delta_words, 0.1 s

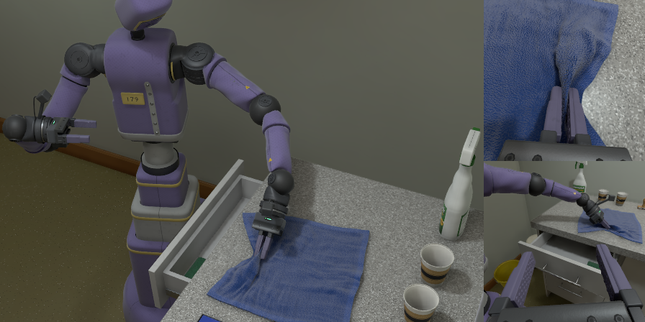R -413 951 1315, 100 7 -3, -1 -15 -99, 68. L 3 1157 1085, -30 62 -72, -92 0 39, 6. Camera 2084, -2 63 78, 100 4 0

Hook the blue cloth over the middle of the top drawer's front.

R right 1 near 1 tipaway 0 L left 1 up 7 away 1 tipaway 0 close 1
